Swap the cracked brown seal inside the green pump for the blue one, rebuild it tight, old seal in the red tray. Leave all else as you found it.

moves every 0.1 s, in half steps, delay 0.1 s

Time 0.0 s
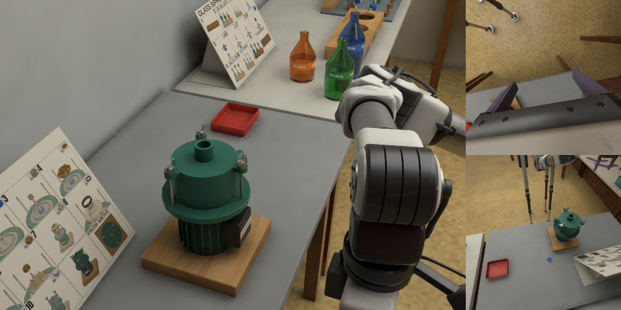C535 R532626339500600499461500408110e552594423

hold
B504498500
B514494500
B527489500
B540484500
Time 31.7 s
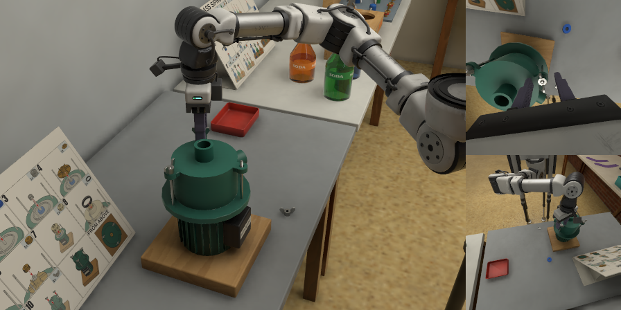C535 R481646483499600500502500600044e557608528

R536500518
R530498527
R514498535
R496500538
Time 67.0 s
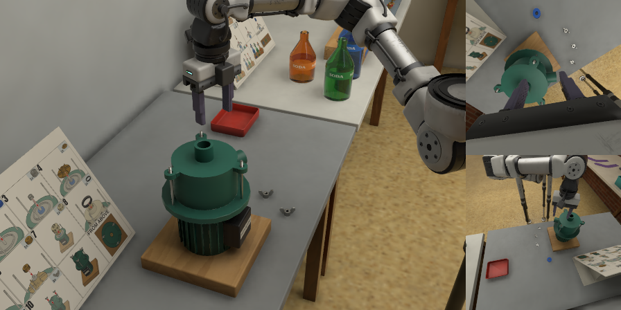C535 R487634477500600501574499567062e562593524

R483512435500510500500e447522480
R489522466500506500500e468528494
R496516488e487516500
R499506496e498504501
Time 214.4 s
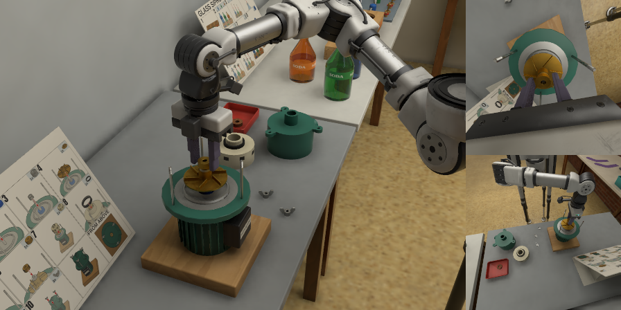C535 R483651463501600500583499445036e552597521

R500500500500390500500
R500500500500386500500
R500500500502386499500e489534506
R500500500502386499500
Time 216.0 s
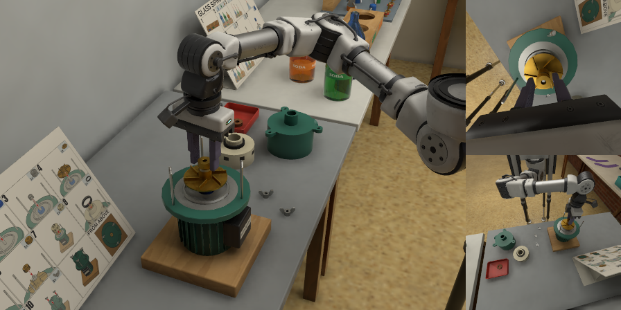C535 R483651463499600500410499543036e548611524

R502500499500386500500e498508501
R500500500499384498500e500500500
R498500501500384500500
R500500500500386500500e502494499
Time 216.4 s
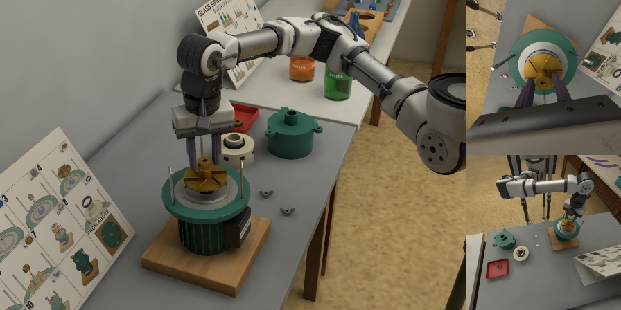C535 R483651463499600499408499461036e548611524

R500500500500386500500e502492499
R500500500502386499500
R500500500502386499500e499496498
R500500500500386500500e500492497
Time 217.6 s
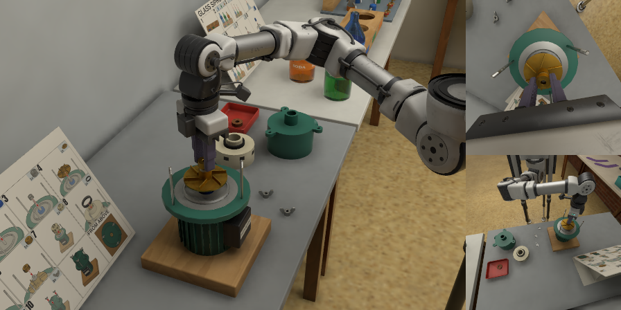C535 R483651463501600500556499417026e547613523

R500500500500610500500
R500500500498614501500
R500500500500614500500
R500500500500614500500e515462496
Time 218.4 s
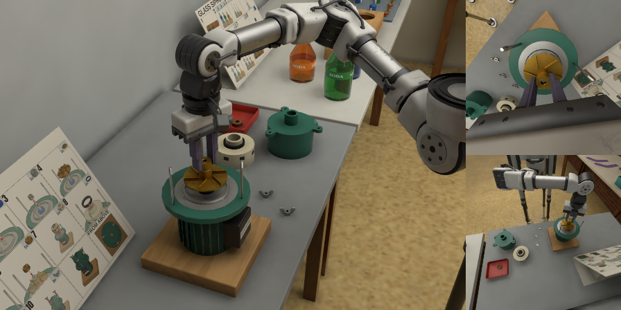C535 R483651463500600499417500445026e551600522

R500500500498614501500e500506503
R500500500501614502500e500500500
R500500500501614502500e497510502
R500500500501616502500
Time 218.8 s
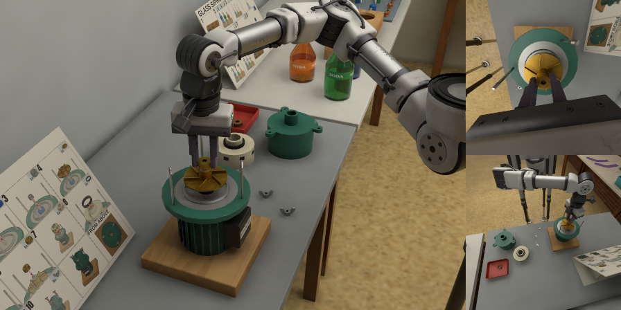C535 R483651463500600500403500526026e551601522

R500500500501616502500e500500500
R500500500501614502500e500500500
R500500500501614502500e499500498
R500500500501614502500e499498498
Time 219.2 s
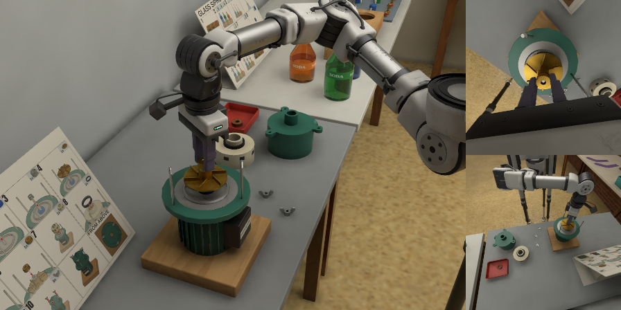C535 R483652463500600500455500589026e551601522

R498500501501614502500
R500500500501616502500e499496498
R500500500503616500500e499498498
R500500500503614500500e496502498
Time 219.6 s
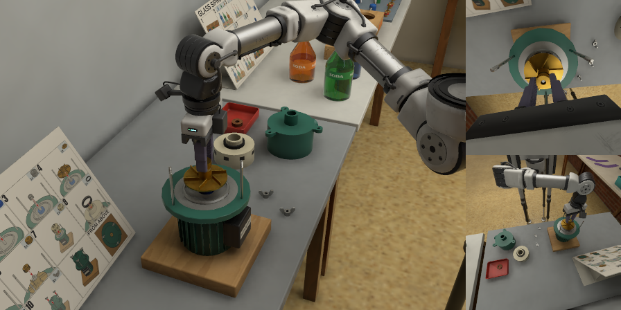C535 R483652463500600500537500593026e551600522

R500500500503614500500e496502498
R500500500500614500500e500494497
R500500500500616500500e499498498
R500500500500616500500
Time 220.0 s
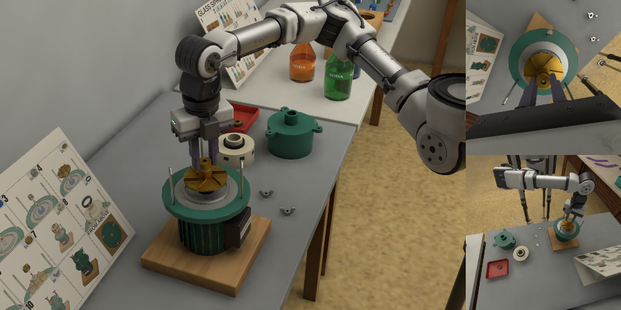C535 R483652463500600501594499534026e551600521

R500500500500614500500
R500500500500606500500e510468490
R501500502500568500500
R501500502500526500500
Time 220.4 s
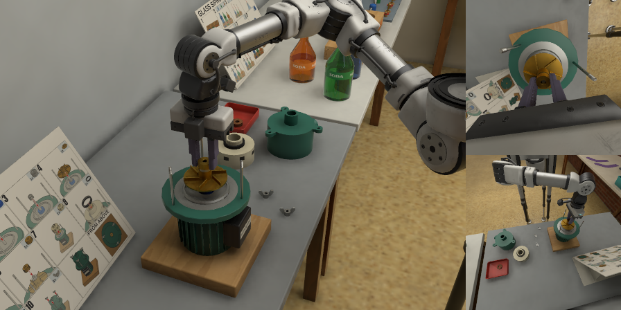C535 R483652463501600500589499454026e552595520

hold
hold
R500500500500500500510
R500500500500500500509
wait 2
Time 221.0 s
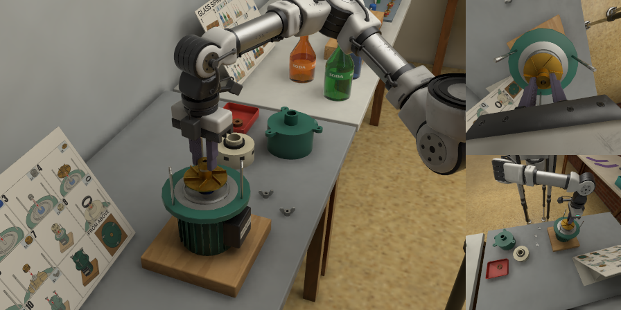C535 R483652463501600500583499444026e553595520

hold
hold
R500500500500492500500
R500500500500452500500
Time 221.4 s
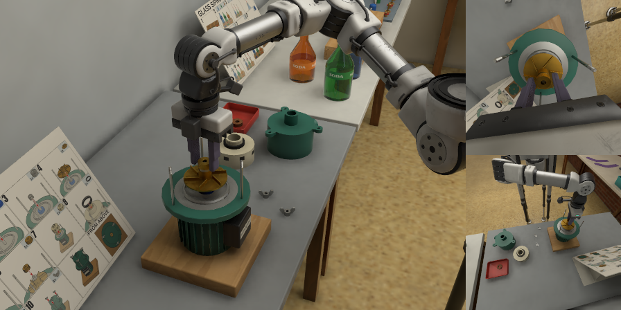C535 R483652463501600500583499444035e553595520

R500500500500410500500
R500500500500390500500e486540511
R500500500500386500500
R500500500500384500500
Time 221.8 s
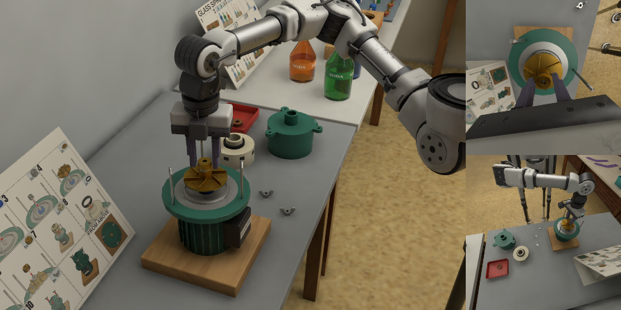C535 R483652463501600500600499495035e551600521

R500500500502384499500
R499500498502386499500e488536504
R497500500500386500500
R498500501500386500500
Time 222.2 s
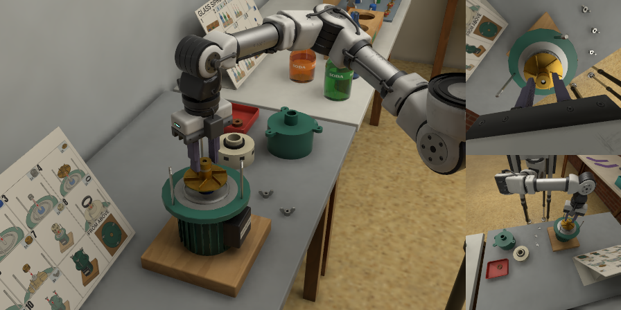C535 R483652463500600501570499572035e549607523

R500500500500386500500e501500502
R502500499500386500500
R500500500500386500500e501504502
R500500500500384500500e503496500
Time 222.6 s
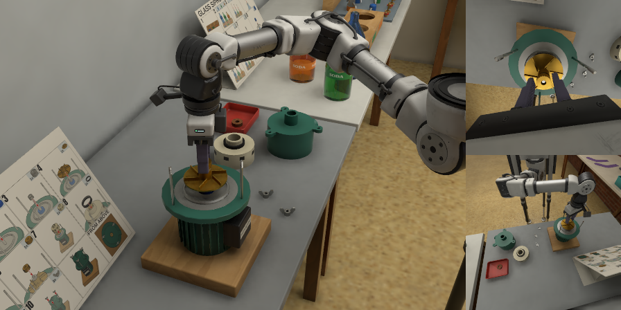C535 R483651463499600501493499600035e548610523

R500500500500384500500
R500500500500386500500e500500500
R500502500502386499500e502494499
R500500500502386499500
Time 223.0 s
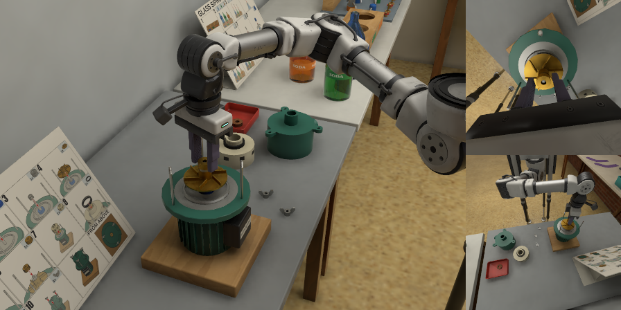C535 R483652463499600500420499560035e548611524

R502498499500384500500e501502502
R500500500499384498500e504496502
R500500500500386500500
R500500500500386500500e499498498
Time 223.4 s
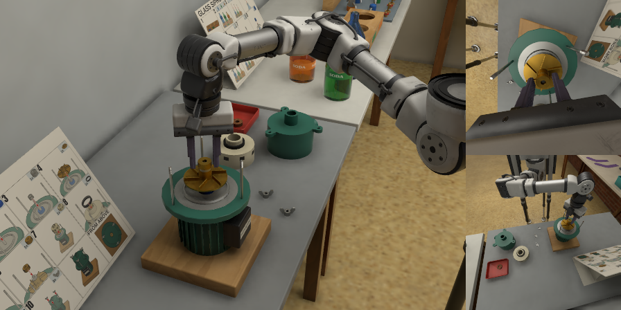C535 R483652463499600499402499480035e549610524

R500500500502386499500
R501500502502386499500e496504498
R500500500499384498500e502494499
R500500500500384500500
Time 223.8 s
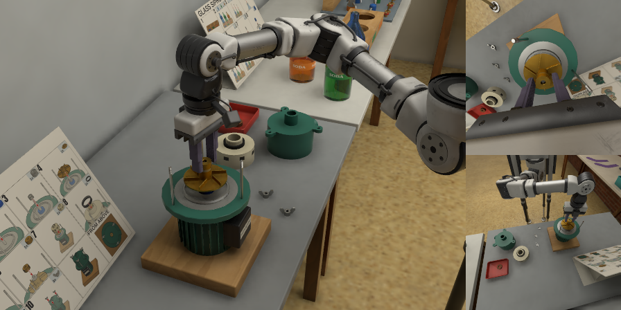C535 R483651463500600499450499413035e548611523

R500500500500386500500
R500502500500386500500
R500500500502394499465
R500500500502432499500
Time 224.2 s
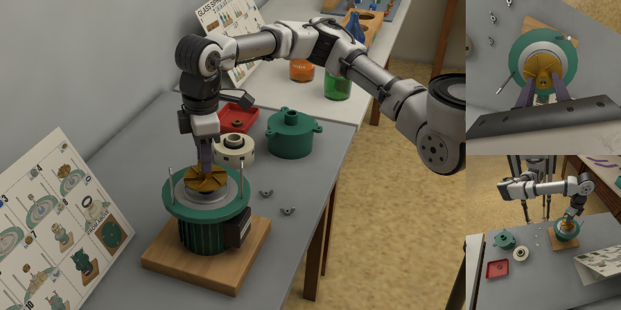C535 R483652463501600499532499405035e547614524

R500500500500474500500
hold
hold
hold
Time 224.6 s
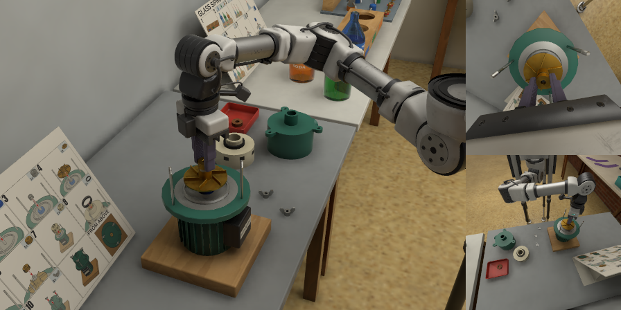C535 R483652463501600500559499419025e546616523

R500500500500508500500
R500500500500544500500
R500500500500584500500
R500500500500604500500
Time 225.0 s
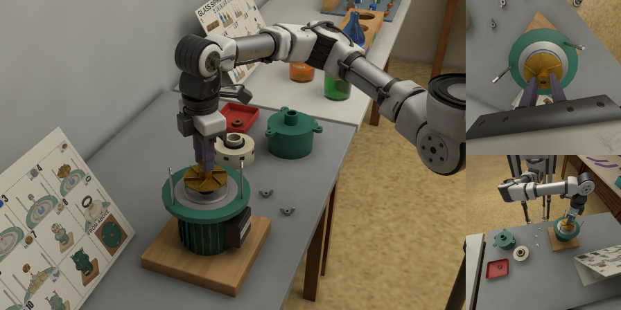C535 R483652463501600500540499408025e546615523

R500500500500606500500e512466499
R500500500500606500500
R500500500500608500500
R500500500500608500500
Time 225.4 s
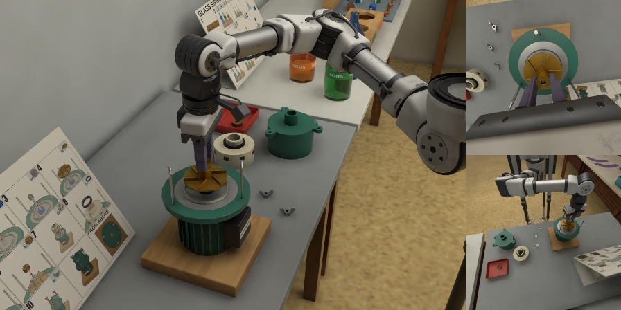C535 R483652463501600499463499407025e549609523

R500500500501608502500
R500500500501608502500
R500500500498606501500
R500500500498606501500e504492499
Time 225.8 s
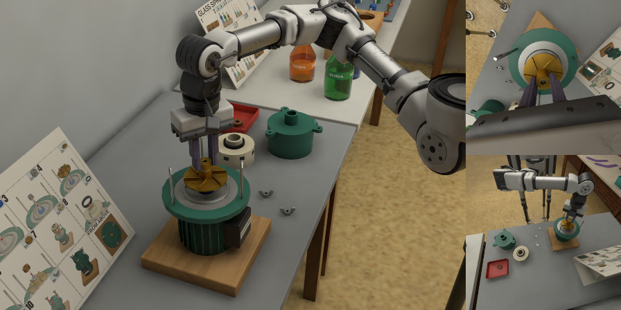C535 R483652463500600499408500461025e551602522

R500500500501608502500
R500500500501608502500e498506501
R500500500501608502500
R500500500500608503500e502494499
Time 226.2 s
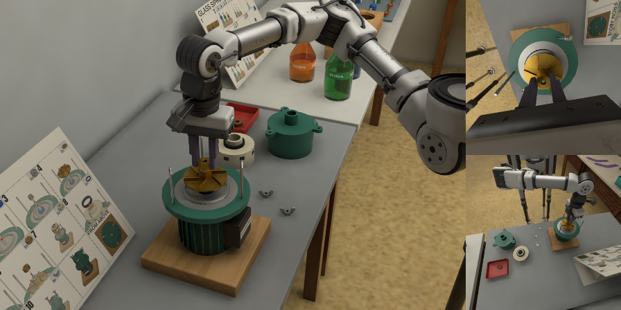C535 R483652463500600500408500538025e551601522

R500500500501608502500e498504501
R500500500501606502500
R500500500501606502500e497504500
R500500500501608502500
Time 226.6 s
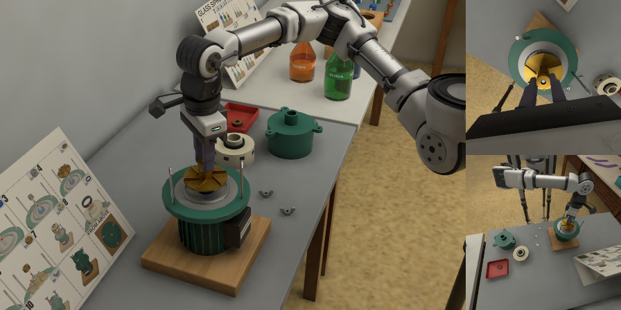C535 R483652463500600500462500593025e552600522

R500500500501608502500e497502500
R500500500501608502500e496508501
R500500500500608500500
R500500500500608500500e498498497
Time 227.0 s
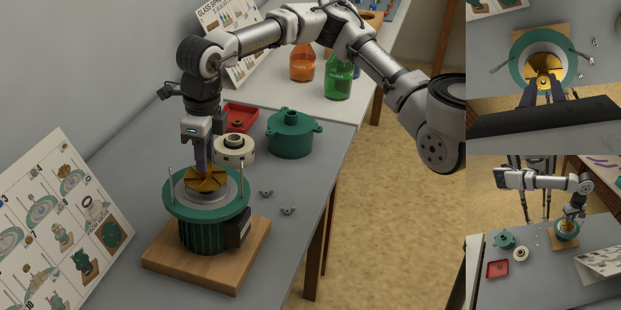C535 R483652463500600501540500592025e551601522

R500500500500606500500e499498498
R500500500500606500500e497502500
R500500500500608500500e497502500
R500500500500608500500
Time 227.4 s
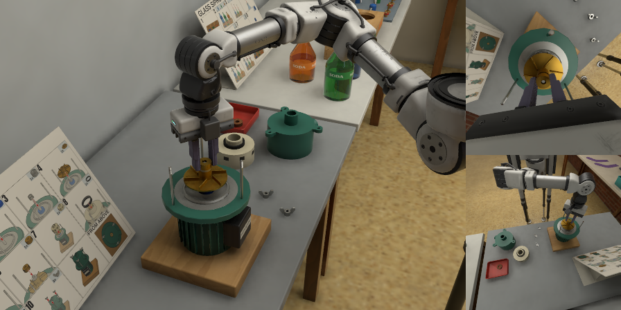C535 R483652463501600501593499536025e551600521

R500500500500608500500
R500500500500608500500e502496499
R500500500500600500500e500506503
R500500500500562500500
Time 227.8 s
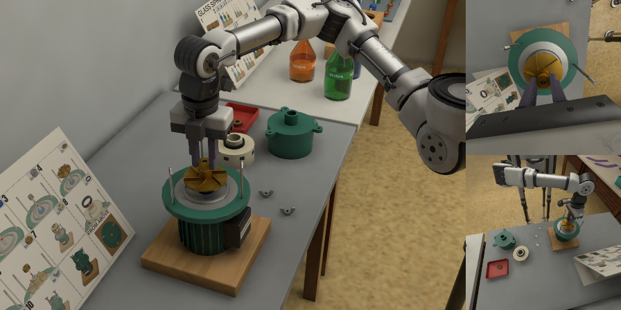C535 R483652463501600500591499459025e552598521

R500500500500524500500
hold
hold
R500500500500500500510
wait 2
